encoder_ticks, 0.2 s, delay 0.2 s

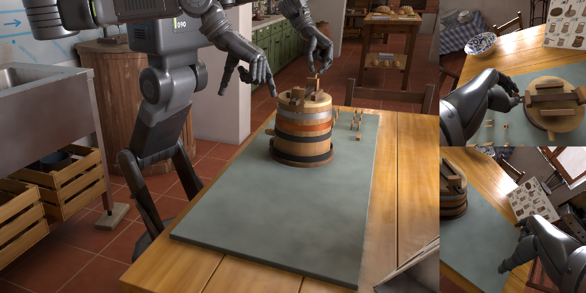R joints 84 62 -81 107 -102 59 -162, 494 -240 1092, 1 1 -100, 87 49 1, 72, tips 15 -12 123, 15 106 124, 6 44 74, -10 40 66, -21 39 60. L joints 102 56 -110 128 52 -70 120, 438 185 1060, 10 -36 -93, -85 -51 11, 5, tips 15 -36 124, 24 -58 125, 6 -55 124, -10 -43 56, -22 -42 51. Torso joints 395. Base. Camera 982 -869 1315, -62 67 -41, 74 67 -2
3009,2755,1126,3268,887,2714,205,72,15,-12,123,15,106,124,6,44,74,-10,40,66,-21,39,60,3208,2690,796,3506,2640,1249,3412,5,15,-36,124,24,-58,125,6,-55,124,-10,-43,56,-22,-42,51,395,0,0,2048

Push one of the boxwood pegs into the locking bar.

3009,2754,1126,3268,887,2714,205,71,15,-12,123,15,105,123,6,44,74,-10,40,66,-21,39,60,3208,2691,796,3506,2641,1249,3412,0,16,-44,122,22,-52,123,7,-54,124,-10,-43,57,-21,-41,52,395,0,0,2048
